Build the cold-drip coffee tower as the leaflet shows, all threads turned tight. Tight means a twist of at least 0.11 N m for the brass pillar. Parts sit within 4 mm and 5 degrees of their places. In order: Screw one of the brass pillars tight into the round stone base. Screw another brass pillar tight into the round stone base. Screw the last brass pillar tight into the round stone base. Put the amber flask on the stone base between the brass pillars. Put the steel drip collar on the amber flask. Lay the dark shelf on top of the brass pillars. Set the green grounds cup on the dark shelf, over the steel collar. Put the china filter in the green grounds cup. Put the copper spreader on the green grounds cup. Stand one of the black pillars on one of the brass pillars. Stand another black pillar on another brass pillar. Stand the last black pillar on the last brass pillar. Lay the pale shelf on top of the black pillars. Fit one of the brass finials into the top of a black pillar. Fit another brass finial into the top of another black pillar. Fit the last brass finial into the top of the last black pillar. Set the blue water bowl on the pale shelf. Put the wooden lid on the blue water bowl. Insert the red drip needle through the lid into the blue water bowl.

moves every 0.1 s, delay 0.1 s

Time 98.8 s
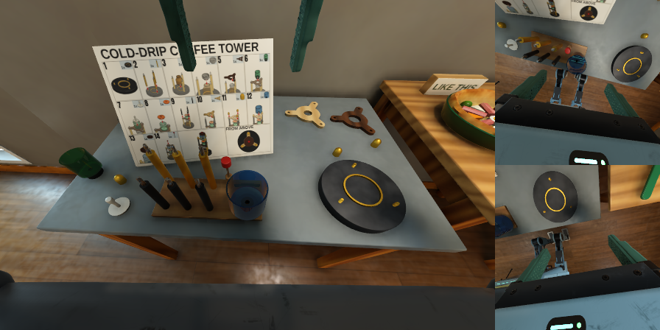C554 R592521276501600499600499499110e625485210 L497522301501600500600499500110e428497286 E501554

hold
R500498500 L500498500
R500493499e506501505 L500493499e503501503
R500487499e510499507 L500487499e505499505
R500482500e508492506 L501482500e505494503
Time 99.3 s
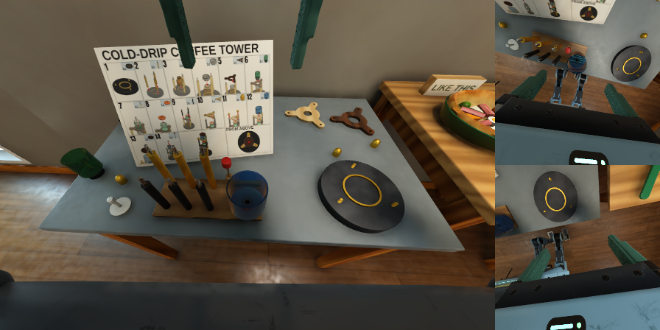C554 R592520277500600500600500499110e627487212 L497521302501600500600499500110e429500288 E501554

R500477500e505487505 L500477500501500500500e505488500
R500474500501500500500e502484504 L499474499e504481497
R500477499e502483502 L500476499e502479496
R500480499e502482501 L500480500e501479497
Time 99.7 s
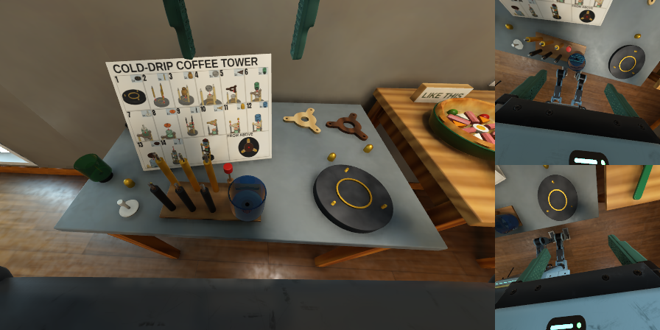C554 R592519279500600500600500499110e629489216 L497519304501600501600499500110e431501290 E501554

R500479500e501480502 L500479501e501478496
R500478501e500480501 L500478500e501478496
R500478500e500480501 L500478499e501479496
R500479499e500480500 L500479500e501479496
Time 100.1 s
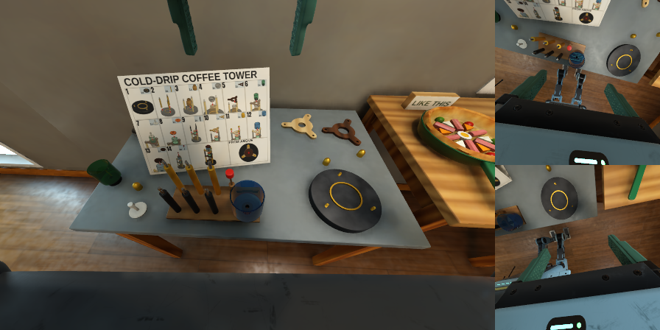C554 R592519282500600500600500499110e629490219 L497519306501600501600499500110e431501290 E501554

R500479500e500479500 L500478500e501478496
R500479500e500479500 L500479500e501479496
R500479500e500479499 L500479500e501479496
R500479500e500479499 L500479500e501479496
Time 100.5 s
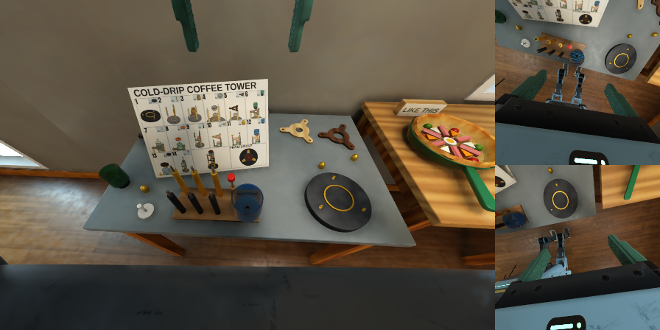C554 R592519285500600500600500499110e629492222 L497520310501600501600499500110e431503292 E501554

R500479500e500478499 L500479500e501479496
R500480500e499477499 L500480500e501479495
R500483501e500478499 L500483501e501482496
R500488501e501479499 L500489501e499484497
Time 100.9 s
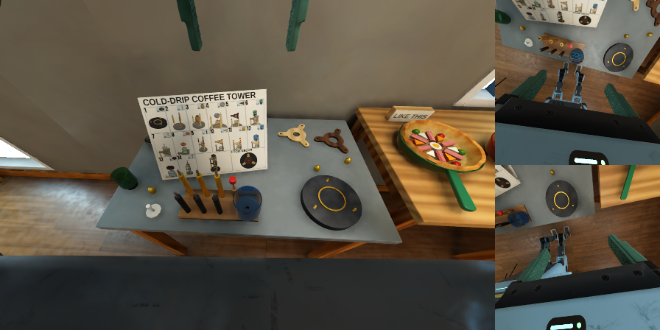C554 R592521289500600500600500499110e629492226 L497521314501600501600499500110e432503294 E501554

R500495502499500500500e501487501 L500496502499500500500e499490498
R500500502e501496503 L500501502
hold
hold
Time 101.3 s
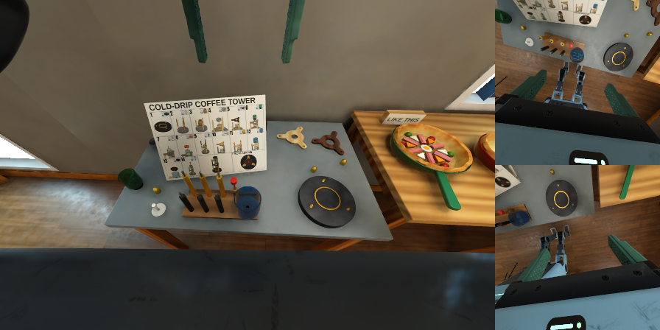C554 R592525292500600499600500499110e629493229 L497526317501600500600499500110e431506296 E501554

hold
hold
B500499499
B500495494
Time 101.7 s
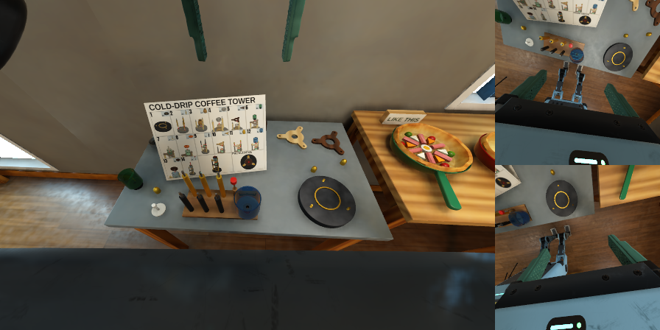C554 R592524292501600499600499499110e629493229 L497525317501600500600499500110e431505296 E501554

B500488487
B500482480
B500476475
B500472470
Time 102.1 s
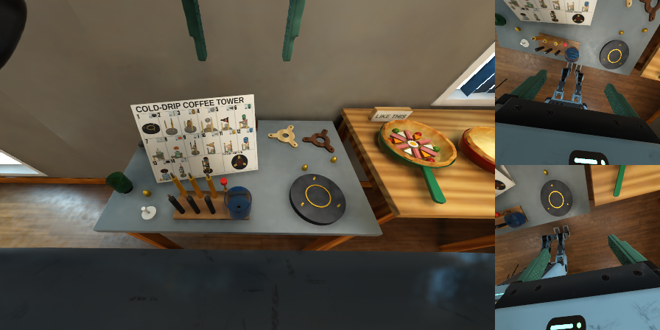C554 R592524292501600499600499499110e629493229 L497525317501600500600499500110e432505296 E501554

B500469466
B500467464
B500465463
B500466463
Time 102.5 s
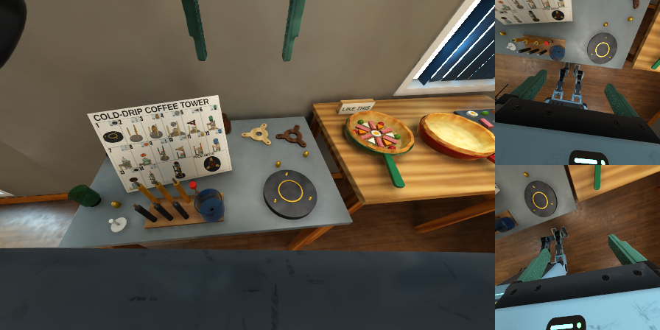C554 R592524292500600499600500499110e629493229 L497525317501600500600499500110e432505296 E501554

B500468465
B500471468
B500474472
B500480477
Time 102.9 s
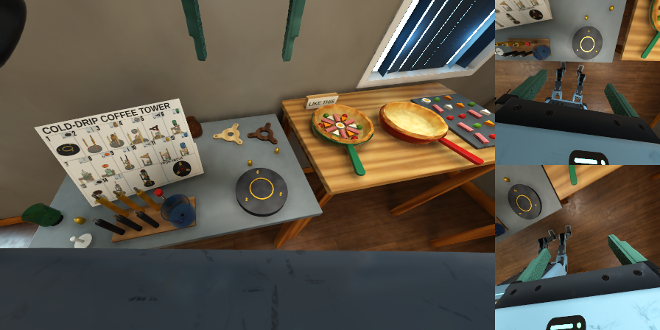C554 R592525292500600499600500499110e627493230 L497525317500600500600500500110e429505296 E501554

B500486484
B500492491
hold
hold
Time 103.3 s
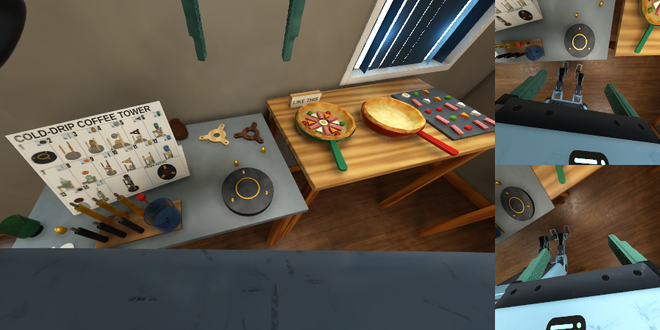C554 R592525292500600499600500499110e629493229 L497525317500600500600500500110e431505296 E501554

hold
hold
hold
hold
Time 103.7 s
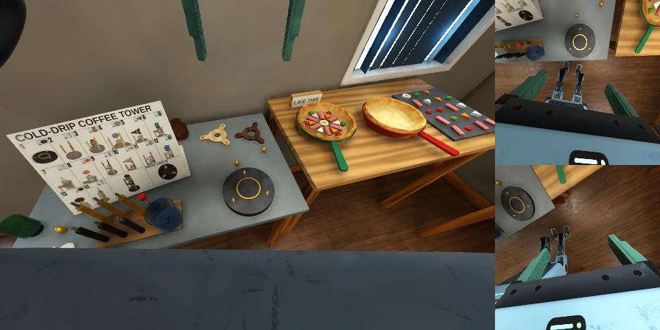C554 R592524292500600499600500499110e629493229 L497525317501600500600499500110e431505296 E501554

hold
hold
L489508498500503500460e485498498
L476518496500506500460e465496494
L462527495500508500460e451495489
